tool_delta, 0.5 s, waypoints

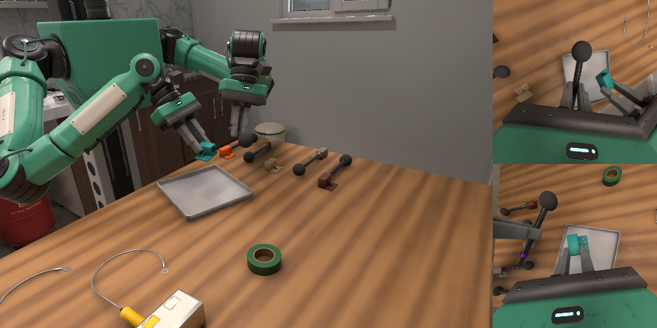R -118 273 698, 55 80 -24, -55 14 -82, 20. L -30 256 730, -15 93 -35, -93 -25 -26, 11. Camera 405, -2 42 91, 100 4 0

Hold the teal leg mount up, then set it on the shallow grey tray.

R446496456499500516480 L521538527498505460489
